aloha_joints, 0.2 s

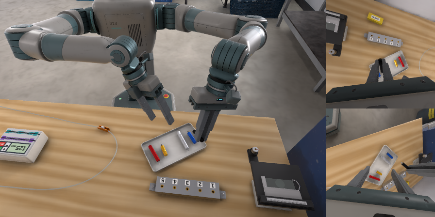R joints 106 7 -92 83 -83 67 -63, 662 152 115, 24 36 -90, 58 69 44, 82. L joints 102 42 -85 79 96 -85 48, 753 276 126, 27 -20 -94, 13 -96 24, 13. Torso joints 496. Camera 1063 158 635, -65 1 -76, 5 100 -3
[1.785, 0.730, -1.489, 1.373, 1.676, -1.480, 0.830, 0.10, 1.858, 0.127, -1.612, 1.453, -1.452, 1.173, -1.103, 0.64, 0.496]

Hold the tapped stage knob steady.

[1.781, 0.827, -1.461, 1.459, 1.617, -1.386, 0.747, 0.00, 1.846, 0.087, -1.616, 1.426, -1.518, 1.049, -0.900, 0.59, 0.498]
